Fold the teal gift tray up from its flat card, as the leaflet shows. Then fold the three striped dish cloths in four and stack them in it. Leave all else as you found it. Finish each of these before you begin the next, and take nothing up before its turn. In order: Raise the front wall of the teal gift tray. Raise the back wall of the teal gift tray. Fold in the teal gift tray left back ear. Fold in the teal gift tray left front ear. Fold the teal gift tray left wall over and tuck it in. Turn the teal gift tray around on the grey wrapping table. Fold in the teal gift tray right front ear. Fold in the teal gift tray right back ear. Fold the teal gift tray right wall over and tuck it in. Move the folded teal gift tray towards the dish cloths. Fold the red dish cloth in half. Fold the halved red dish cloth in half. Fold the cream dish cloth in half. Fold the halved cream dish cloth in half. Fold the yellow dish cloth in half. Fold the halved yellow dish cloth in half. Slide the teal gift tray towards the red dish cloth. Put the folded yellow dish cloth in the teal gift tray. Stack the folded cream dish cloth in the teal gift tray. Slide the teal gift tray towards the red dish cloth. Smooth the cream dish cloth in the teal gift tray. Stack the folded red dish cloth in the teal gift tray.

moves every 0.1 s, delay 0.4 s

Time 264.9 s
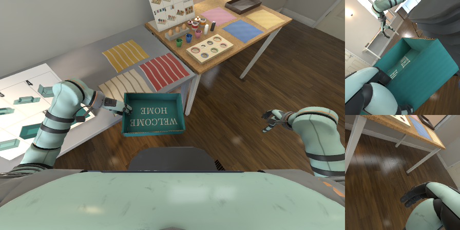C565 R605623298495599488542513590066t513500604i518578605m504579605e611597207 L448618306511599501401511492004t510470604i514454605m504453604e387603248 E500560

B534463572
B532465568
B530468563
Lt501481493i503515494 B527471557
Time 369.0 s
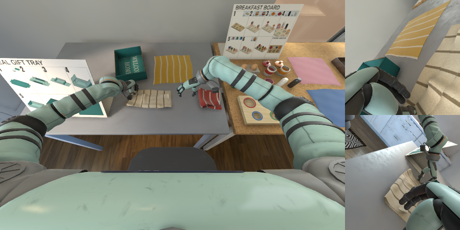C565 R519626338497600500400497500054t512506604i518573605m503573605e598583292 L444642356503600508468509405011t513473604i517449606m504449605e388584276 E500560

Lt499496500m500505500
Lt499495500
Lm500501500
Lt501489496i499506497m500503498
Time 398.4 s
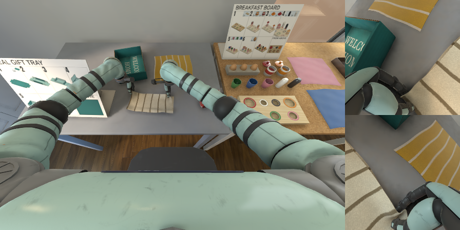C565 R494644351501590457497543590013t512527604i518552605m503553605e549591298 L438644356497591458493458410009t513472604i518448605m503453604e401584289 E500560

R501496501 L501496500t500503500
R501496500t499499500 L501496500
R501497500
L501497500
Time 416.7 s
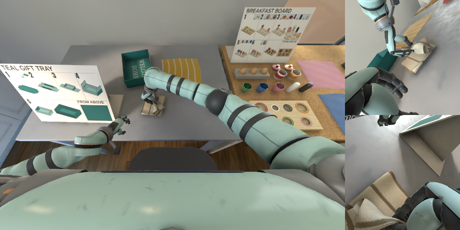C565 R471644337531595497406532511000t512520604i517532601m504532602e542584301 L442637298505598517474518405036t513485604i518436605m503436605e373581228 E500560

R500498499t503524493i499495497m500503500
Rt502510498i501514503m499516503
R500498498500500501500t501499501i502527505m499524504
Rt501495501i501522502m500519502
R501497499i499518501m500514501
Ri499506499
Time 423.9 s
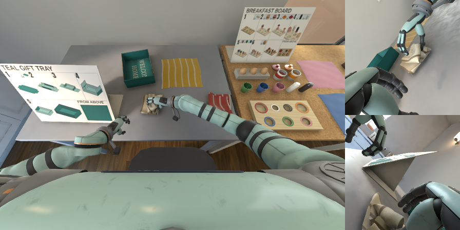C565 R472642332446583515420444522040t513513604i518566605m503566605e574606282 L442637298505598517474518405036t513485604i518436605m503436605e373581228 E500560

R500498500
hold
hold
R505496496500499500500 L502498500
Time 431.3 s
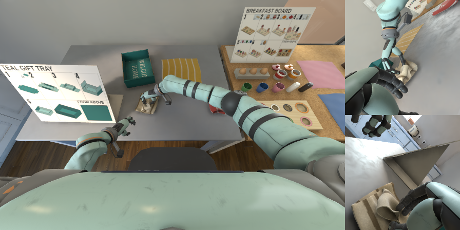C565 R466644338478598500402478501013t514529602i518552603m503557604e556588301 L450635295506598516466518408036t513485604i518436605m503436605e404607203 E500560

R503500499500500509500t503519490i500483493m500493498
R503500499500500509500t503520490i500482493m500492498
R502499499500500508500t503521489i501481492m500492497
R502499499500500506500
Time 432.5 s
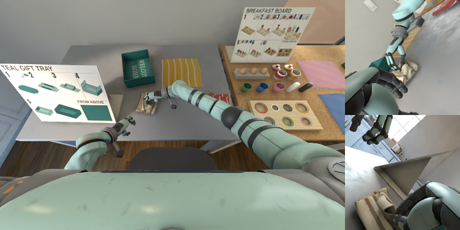C565 R467644338453588500412453500000t513536602i515548605m504547604e559599293 L449635295506598516466518408036t513485604i518436605m503436605e404607203 E500560

Ri500478489m500490495
hold
R501498499t503526486
R504495499
R508491499500501500500
R510490499
R510490499t503526485i499477488
R509490499500501501500
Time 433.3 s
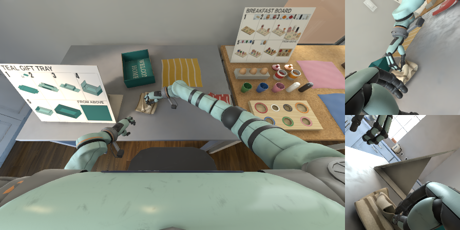C565 R467644338453588500412453500000t514535602i517548605m503545604e559599293 L449635295506598516466518408036t513485604i518436605m503436605e404607203 E500560

R510490499
R512489498500501499500
R514488498500500498500
R515488499500500498500
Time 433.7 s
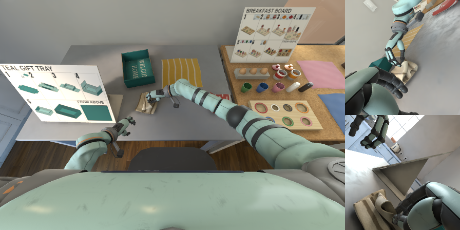C565 R470641338453589501411453501000t514536603i517548606m503545604e564598293 L449635295506598516466518408036t513485604i518436605m503436605e404607203 E500560

R516487499500500498500
R516487498500500498500
R516487498500501498500e518489504
R515487499499501498500e517488504
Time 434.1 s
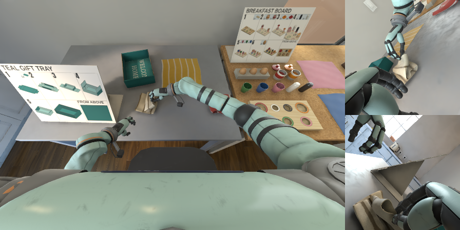C565 R476636338455589502411455502000t514536603i517548606m503545604e573595294 L449635295506598516466518408036t513485604i518436605m503436605e404607203 E500560

R515488499499500498500e515489503
R516492498500500498500
R517495498500500498500
R517496498500500498500
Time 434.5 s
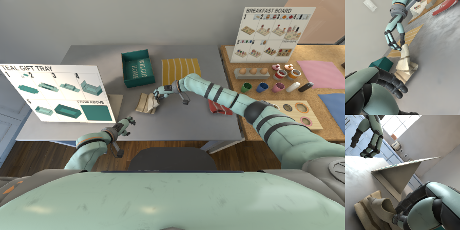C565 R482632337458591502409458503000t514536603i517548606m503545604e579592295 L449635295506598516466518408036t513485604i518436605m503436605e404607203 E500560

R517496498500500498500
R517497498500501498500
R516497498499501497500
R516497497
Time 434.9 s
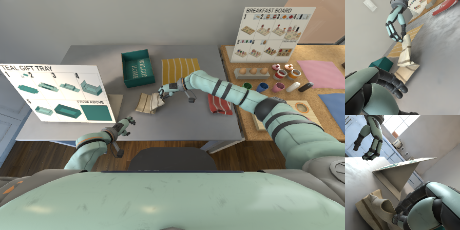C565 R489628337461592502408461504000t514536603i517548606m503545604e586588295 L449634295506598516466518408036t513485604i518436605m503436605e404607203 E500560

R516497498500500498500
R510498499
hold
hold
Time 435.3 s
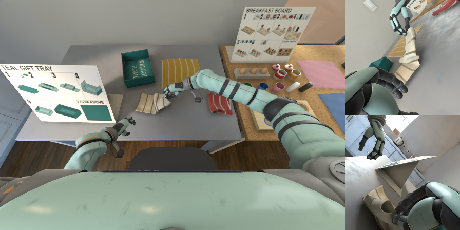C565 R498627337464593502407464505000t514536603i517548606m503545604e593585294 L449634295506598516466518408036t513485604i518436605m503436605e404607203 E500560

hold
hold
hold
hold
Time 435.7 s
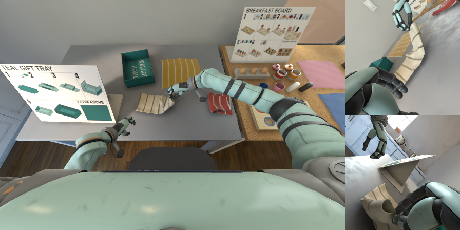C565 R501627336466594502406466505000t514536603i517548606m503545604e595584293 L449634295506598516466518408036t513485604i518436605m503436605e404607203 E500560

R491499499500501496500
R481500500499501491500
R477500501499501490500
R478500501500502490500
R479500501500502490500
R479500500499501491500
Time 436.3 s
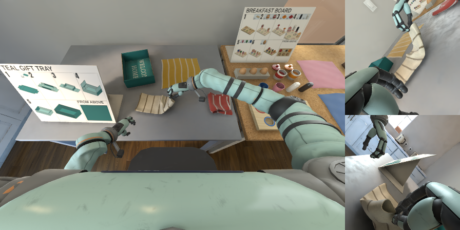C565 R498627336470595502405470506000t514536603i517548606m503545604e591582297 L449634295506598516466518408036t513485604i518436605m503436605e403607203 E500560

R479502500499501492500t503527485
R481503501500501492500
R481503501500501493500
R481504501500501494500
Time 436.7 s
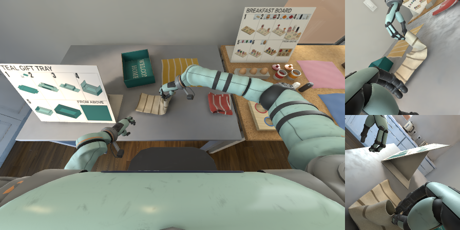C565 R490628337483599501402483508000t514536603i517548605m503545604e584578303 L449634295506598516466518408036t513485604i518436605m503436605e404607203 E500560

R482503501500501494500
R482504500500501493500
R482504500500502493500
R482503501500502494500
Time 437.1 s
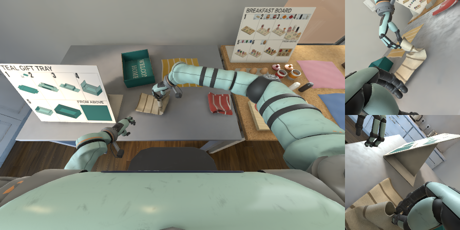C565 R482630338495600500401495510000t514536603i517548606m503545604e572575307 L449634295506598516466518408036t513485604i518436605m503436605e404607203 E500560

R484504501500501496500
R487504501500500497500
R489504500500500498500
R489505500500501498500
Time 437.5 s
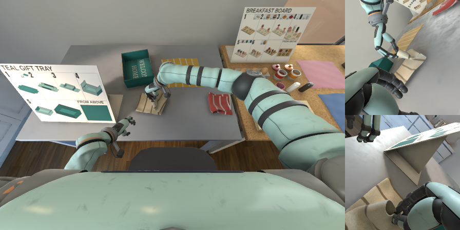C565 R473633339507600499401507512000t514535603i517548606m503545604e556572309 L449634295506598516466518408036t513485604i518436605m503436605e404607203 E500560

R488505501500501498500
R488504501500500498500
R488504500501500498500m501491495
R488504500501501498500
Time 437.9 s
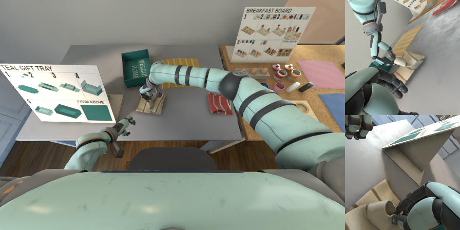C565 R467636339511599498401512513000t514535603i517548605m503545604e547573308 L450634295506598516466518408036t513485604i518436605m503436605e404607203 E500560

R488505500500501498500e476497493
R489504500500500498500e476496493
R494501500e486498495
hold
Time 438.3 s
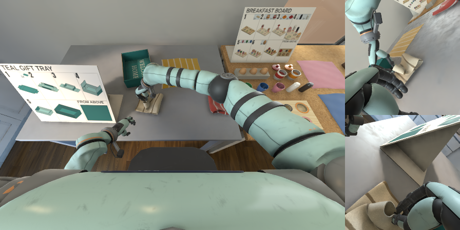C565 R462638340515599498402515513000t514535603i517548605m503545604e540573306 L450634295506598516466518408036t513485604i518436605m503436605e404607203 E500560

hold
hold
R501499499
hold
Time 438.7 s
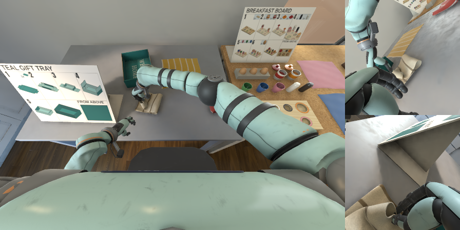C565 R457641340517598497402518513000t514535603i517548605m503545604e532572304 L450634295506598516466518408036t513485604i518436605m503436605e404607203 E500560

hold
hold
R499499497500501501500
R498501494501501502500e501499501
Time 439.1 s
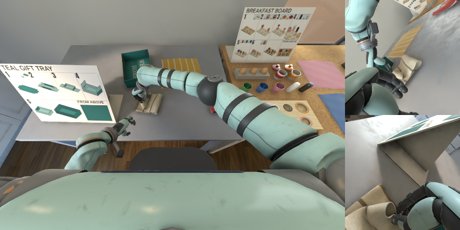C565 R457641340517598497402517514000t514535603i517548605m503545604e531572303 L450634295506598516466518408036t513485604i518436605m503436605e404607203 E500560

R498502493501500502500e502498501
R498502494500500502500i499477489e501499501
R498501496500500502500t502519490i499484492m501495497
Rt500502499i500496498m501504500
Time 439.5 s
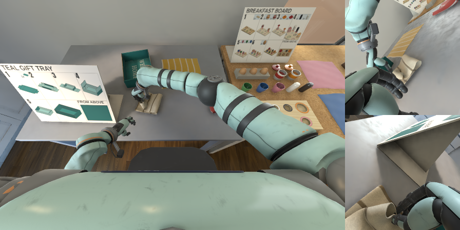C565 R456642339516599498402516514000t514535603i517548605m503545604e532572304 L450635295506598516466518408036t513485604i518436605m503436605e404607203 E500560

Rt500490501i501506500m501509501
Rt500488502i502507500m500510501
R501499499t499487502i501508501
Rt499494501i501503500m500503500
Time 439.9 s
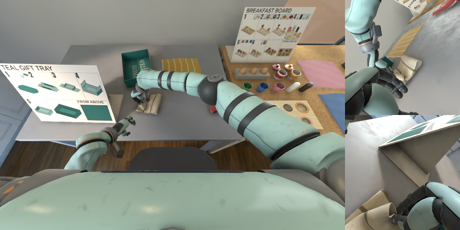C565 R455642338514599498402514514000t513535603i516548605m503545604e532572304 L450634295506598516466518408036t513485604i518436605m503436605e404607203 E500560

Rt500499500i500501500
hold
hold
hold
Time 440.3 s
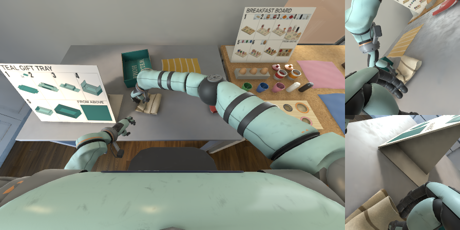C565 R455643338514599498402514514019t513524605i518555606m503555605e532572304 L450634295506598516466518408036t513485604i518436605m503436605e404607203 E500560

R500499499
Rt500497500i500503500m500503500
R499499499t500491500i500508500m500508500
R498499499500500501500t500486500i500513500m500513500
R498498499t500485500i500514500m500514500
R499498500501500502500
R499498500
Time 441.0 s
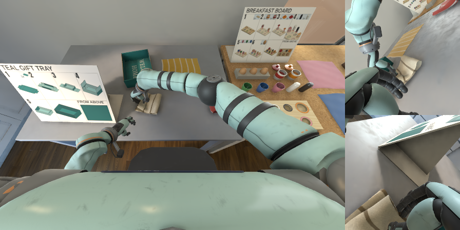C565 R455643338514599498402514514020t513524604i518556605m504556605e532572304 L450634295506598516466518408036t513485604i518436605m503436605e404607203 E500560

R498499499500500501500t500498500
R498498499500500502500
R498498500
R498498500
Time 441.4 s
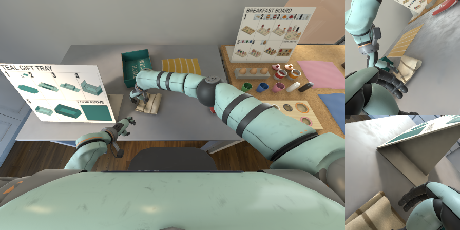C565 R454643338512599499402512514051t513508605i518571605m504571605e531573303 L450634295506598516466518408036t513485604i518436605m503436605e404607203 E500560

R498498499501500501500
hold
R501499499500500501500
hold
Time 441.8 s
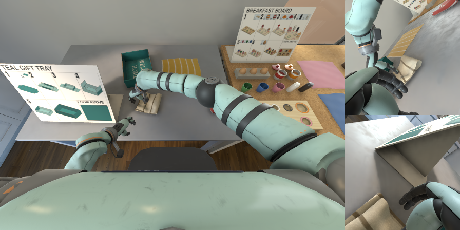C565 R452643339510599498402510514053t513506605i518572605m504572605e530573302 L450634295506598516466518408036t513485604i518436605m503436605e404607203 E500560

R501498499
hold
hold
R504490499500501501500t500503500i500498500m500498500
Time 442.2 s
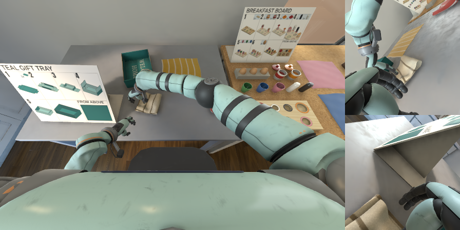C565 R452643339509600499401509514053t513506605i518572605m504572605e530573302 L450634295506598516466518408036t513485604i518436605m503436605e404607203 E500560

R507483499501503503500t500507500i500496500
R509480500501503504500t500502500i500498500
R510480499500503504500t500508500i500495500m500497500
R509480499500503504500t500498500i500501500m500499500
R511481500500503503500t500501500i500498500m500498500
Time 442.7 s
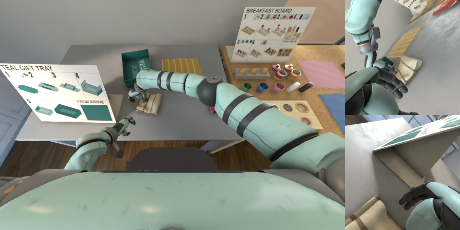C565 R453639339507600499402507517049t513509605i518570605m504571605e535571305 L450634295506598516466518408036t513485604i518436605m503436605e404607203 E500560

R522485504501508503500t500502500i500498500
R534489508501513502500t501514498i500490499m500496500e536483510
R540490509500515502500t500502500i500498500
R541490510500516502500t501510498i500493499m500495499
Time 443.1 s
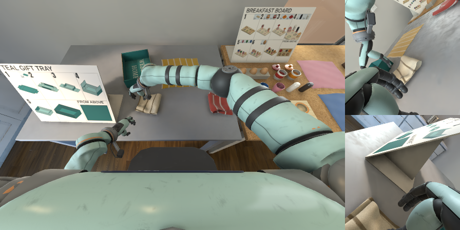C565 R456632339501600500402501521044t513512605i518568605m504569605e542568309 L450634295506598516466518408036t513485604i518436605m503436605e404607203 E500560

R541490510500516501500t499495500i500503500m500499500
R540491510500516501500
R539491510500516501500
R539491510501515501500t500500501i500499500m500498500 L501498502t500498500i500502500m500502500
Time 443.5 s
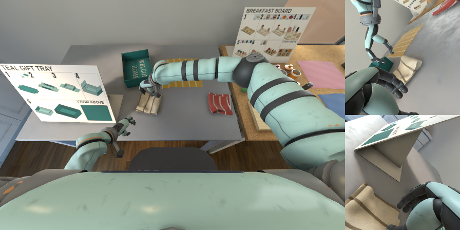C565 R470628343498600502408497540033t513518604i518562605m504565605e557562313 L450635295506598516466518408036t513485604i518436605m503436605e404607203 E500560

R534497512501515501500t500504500i500497500m500499500 L506496515500499500500t500494499i500503500
R528502515501514501500t501515498i500491499m500496499 L511495529500497500500t500499500i500501500
R526505516501513501500t500502500i500499500m500499500 L513494535499497501500t500494499i500503500m500502500
R526505516502514501500t500497500 L513494536499498501500t500502500i500500501m500501500
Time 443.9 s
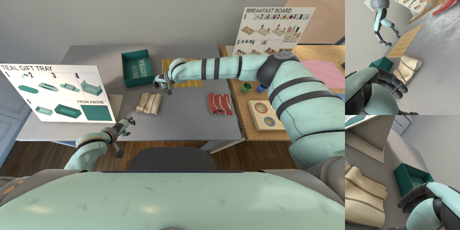C565 R488624348496600503421495561037t512515604i518564605m504565605e573559312 L449635295506598516466518408036t513485604i518436605m503436605e404607203 E500560

R526504515502514500500t500493501m500500501 L513493536500498500500
R525504514502514500500 L513493535500497500500i500499500m500499500
R525504515502514501500 L513493534500497501500
R525505515502514501500 L513493535500497501500
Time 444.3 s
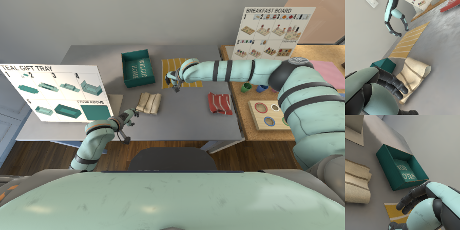C565 R502626356495600506438492578027t513521604i518560605m504562605e584563308 L454633310505599515469516406028t513480604i518439605m503439605e410616221 E500560

R525504516502514501500 L513493535500497500500
R526504516502514501500e506504496 L512494535500497500500
R525504515502514501500 L512493535500497500500
R523504514502513500500 L511493533500498500500
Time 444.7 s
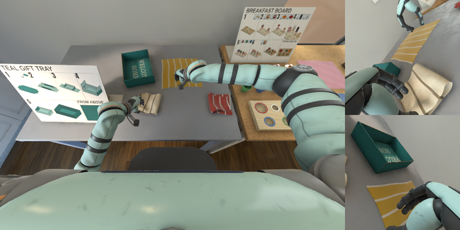C565 R513628363496599509457490589032t513517604i518561605m504562605e589566305 L460631326504599515473515405032t513483604i518439605m503438605e418620240 E500560

R514501508502507500500 L507495519
R504499501501502500500 L502498505
hold
R499498498
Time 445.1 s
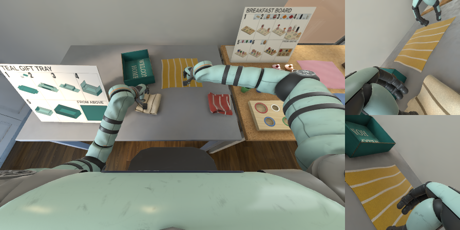C565 R523630369496599512474487596032t513517604i518561605m504562605e591568303 L465629340504599514477514404032t513483604i518438605m503438605e424620252 E500560

L499498499500499500500
hold
hold
R499499499
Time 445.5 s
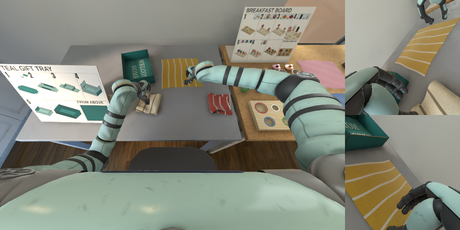C565 R525631371497599513478486597032t513517604i518561605m504562605e591569303 L466628344503599514477514404032t513483604i518438605m503438605e426619257 E500560

hold
hold
R500498499
hold
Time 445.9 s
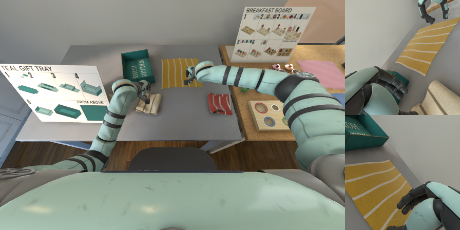C565 R525631371497599513478486597032t513517604i518561605m504562605e591569303 L466628344503599514478514403032t513483604i518438605m503438605e426619257 E500560

B497497500
B489487500
B480476500
B474468500
B472466500
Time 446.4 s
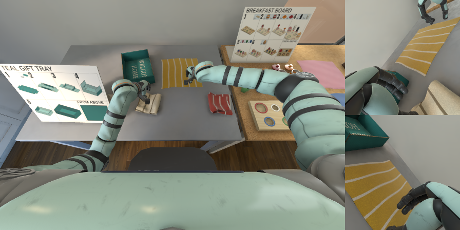C565 R525631371497599513478486597032t513517604i518561605m504562605e591569303 L466628343503599514478514403032t513483604i518438605m503438605e426619257 E500560

B475470499
B484481499
hold
hold
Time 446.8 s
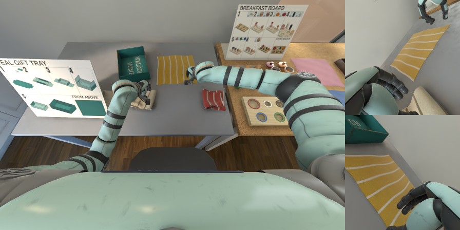C565 R526631370497599513478486597032t513517604i518561605m504562605e591569304 L467628343503599514478514404032t513483604i518438605m503438605e425619258 E500560

hold
hold
hold
hold
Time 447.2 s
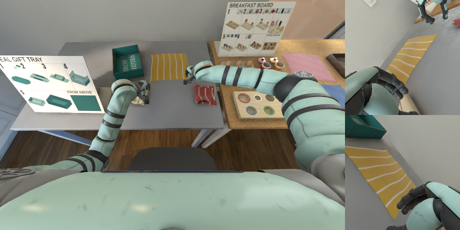C564 R523630372497599514478486597032t513517604i518561605m504562605e589569305 L465628345503599514478514403032t513483604i518438605m503438605e424619259 E500560

hold
hold
hold
hold
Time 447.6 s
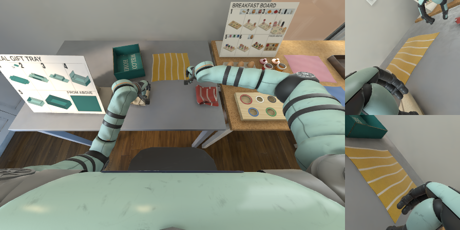C565 R525631371497599513478486597032t513517604i518561605m504562605e591569303 L466628343503599514478514404032t513483604i518438605m503438605e426619257 E500560

R500500505502500500500t500505500i500497500m500495500 L502501512502500500500t500496500i500504500m500504500
R501503511503500501500t500511500i500491500m500490500 L504504525503500499500t500491500i500510500m500510500
R500505514504500501500t500504499i500499500m500499499 L503505530504500499500t500497500i500502500m500501500
R500504514504500501500t501514496i500492498m500496498 L502505531504500499500t501487497i499508498m500504499
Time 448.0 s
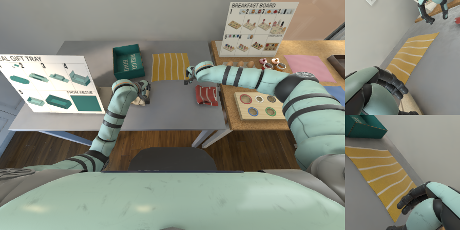C565 R525631371497599513478486597032t513517604i518561605m504562605e591569303 L466628344503599514478514403032t513483604i518438605m503438605e427619257 E500560

R499504513504500501500t500502500i500497500m500496500 L503505531504500499500t500499500i500504500m500504500
R500504513504500501500i500497501m500496501 L503505530505500499500t500499501m500504500
R500504513504500501500t499498502i500499501m500497501 L503505530505500499500t499501502i500502501m500504501
R500504513505500501500t500501500m500499500 L503505530504500499500t500498501i500501500m500503500
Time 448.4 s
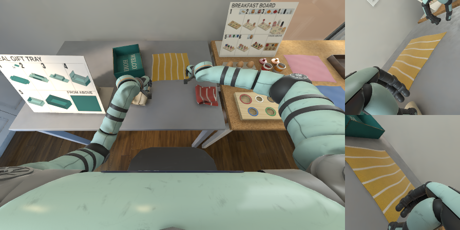C565 R525633376496598518478482596020t513524604i518557605m504556605e589571303 L467630355504598518478518404021t513478604i518444605m503443605e426617263 E500560

R499504513505500501500t501514495i500490497m500494498 L503505530504500499500t500494498i500505498m500503499
R500504514504500501500t500501500i500498500m500499500 L503505530505500499500t502482493i499512495m500507497
R500504514504500501500t500505499i500497499m500498499 L504505530505500499500t500499500i500499500m500500501
R500504513504500500500t501509497i499494498m500496499 L503505529504500499500i500497502m500501501
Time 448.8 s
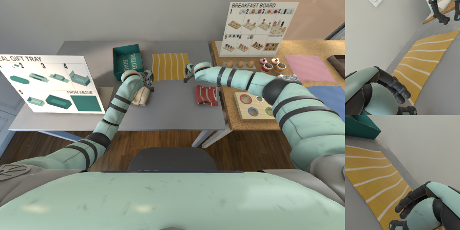C565 R524636384494597524478475594013t513527604i518553605m504552605e584574304 L469634371506597523478524405013t513474605i518449605m503448606e428612274 E500560

R499505509t500497501i500501500m500501500 L502506522m500498501
R500506507t500505498i500496499m500498499 L501508514t501493498i500505499m500504499
R500507506t499493503i501503502m500501502 L500509510501500500500t500498500i500502500m500501500
R499507506t500499501i500501501m500500501 L500509509t501490497i500506498m500504499
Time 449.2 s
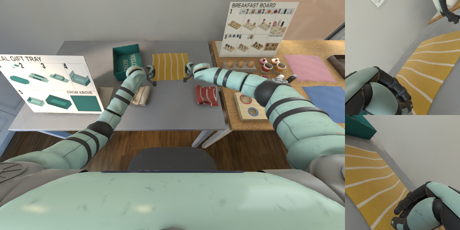C565 R524638389493596529479471593003t513533603i518548604m504549604e580576304 L470637383507596528478529407001t513466602i517453604m503452605e431608280 E500560

R500507506t501508497i499495498m500497499 L500509509t499504502i500497501m500498501
R500507505t500497501i500501501m500501500 L500509509
R500506503i500502501m500501500 L499507505
R500504500m500502501 L499504501m500499500
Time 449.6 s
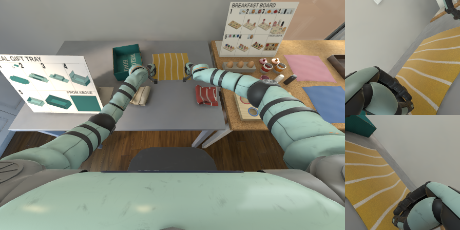C565 R524642393493595530478470593001t513534603i518547605m504548605e575578304 L471641390507595530478530407000t513466603i517454605m503453605e433603287 E500560

R500503498 L500503499t500501500
R501503498 L500503498
R500501498
hold
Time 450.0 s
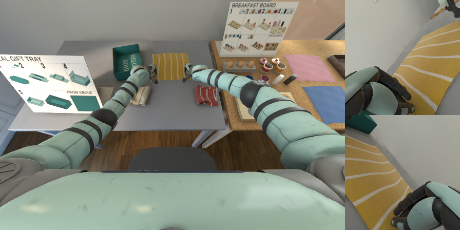C565 R524646396493595530478469593004t513532604i517548605m504548605e569579305 L471646393507595530478531407005t513469605i517452605m503451606e436600290 E500560

hold
hold
hold
R501498497
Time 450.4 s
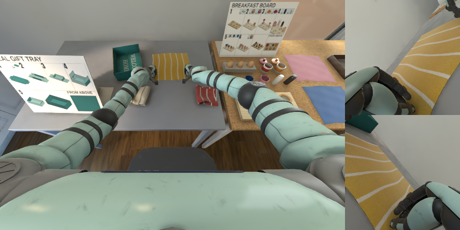C565 R524647396493595530478469593006t513530605i517549605m504549605e568580304 L470647393507595530478531407006t512470605i517451605m503451605e436600290 E500560

R501497497
hold
L500498498
hold
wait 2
